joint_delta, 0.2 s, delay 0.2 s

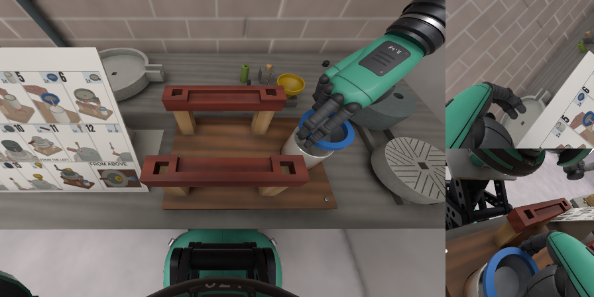R joints 81 68 -45 119 125 -97 -65, 392 -199 155, 0 0 -100, -51 86 0, 92, tips 15 -9 124, 23 99 126, 6 97 125, -10 43 56, -22 42 51. L joints 24 66 49 121 96 -96 -1, 433 380 298, 23 -10 -97, -88 41 -26, 50, tips 15 -14 124, 24 -79 126, 6 -79 126, -10 -40 66, -21 -39 59. Torso joints 101. Base. Head 0 42. Camera 220 0 384, 48 0 -88, 0 -100 0

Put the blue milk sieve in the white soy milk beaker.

R484514501516485521483485t500514503i499495501m500488500r500499500l500500500 L500500500500500500500501t500500500m500500500r500500500l500500500 B500500500 E501500
